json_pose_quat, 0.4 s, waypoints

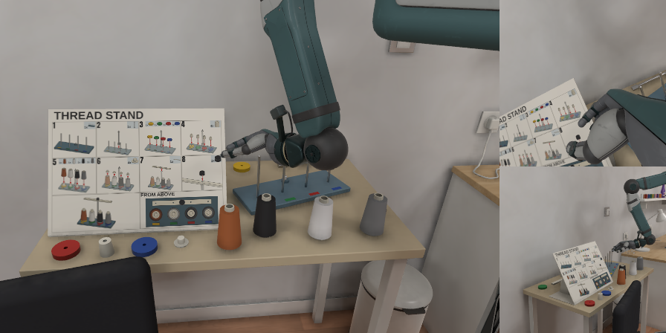R 486 -43 998, 82 45 -35, 45 -89 -9, 17, tips 15 24 124, 16 68 125, 6 44 75. Base. Camera 22 497 1309, 54 -72 -44, -79 -61 3
{"arm": {"position": [0.486, -0.043, 0.998], "rotation": [0.170, -0.806, -0.165, -0.543], "gripper": 0.017, "thumb": [0.015, 0.024, 0.124], "index": [0.016, 0.068, 0.125], "middle": [0.006, 0.044, 0.075]}, "base": [0.000, 0.000, 0.000]}

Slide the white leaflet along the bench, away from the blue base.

{"arm": {"position": [0.539, -0.129, 0.984], "rotation": [0.237, -0.733, 0.046, -0.636], "thumb": [0.015, 0.025, 0.124], "index": [0.016, 0.069, 0.125]}}
